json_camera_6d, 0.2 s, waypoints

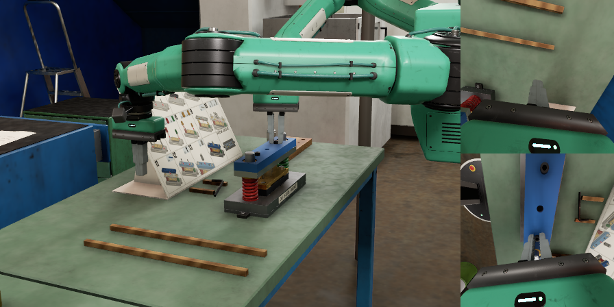R 116 -38 1556, 2 97 25, -98 -3 18, 11. L -200 36 1378, 2 97 26, -90 -9 43, 0. Base. Camera 513, -3 -96 -26
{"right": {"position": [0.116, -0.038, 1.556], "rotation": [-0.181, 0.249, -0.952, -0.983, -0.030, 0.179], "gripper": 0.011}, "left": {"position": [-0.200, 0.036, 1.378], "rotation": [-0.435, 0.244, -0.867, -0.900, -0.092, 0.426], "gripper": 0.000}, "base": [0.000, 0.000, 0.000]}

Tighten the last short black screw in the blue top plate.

{"right": {"position": [0.116, -0.037, 1.557], "rotation": [-0.255, 0.248, -0.935, -0.967, -0.051, 0.251], "gripper": 0.000}, "left": {"position": [-0.200, 0.036, 1.378], "rotation": [-0.436, 0.242, -0.867, -0.900, -0.092, 0.426], "gripper": 0.000}, "base": [0.000, 0.000, 0.000]}
